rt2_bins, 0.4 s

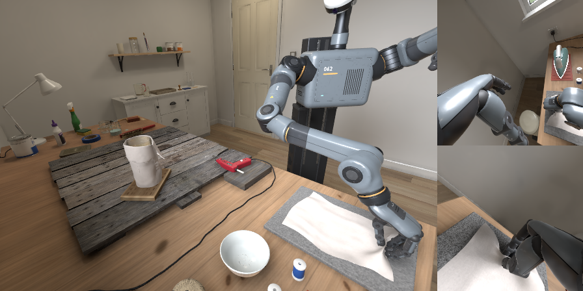R 681 -105 788, 0 0 -100, 70 71 0, 0, tips 16 28 123, 23 45 123, 6 46 123, -13 48 121. L 605 -26 1206, 0 0 -100, -100 0 0, 96, tips 17 13 122, 29 -106 123, 6 -107 125, -18 -107 121. Camera 1055 -509 1256, -91 -4 -41, -2 100 -6

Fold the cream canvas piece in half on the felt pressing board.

0 127 127 135 133 123 133 255 129 129 128 128 128 128 128 127 128 128 128 128 128 128 128 128 128 128 0 128 128 128 128 128 128 128 128 128 128 128 128
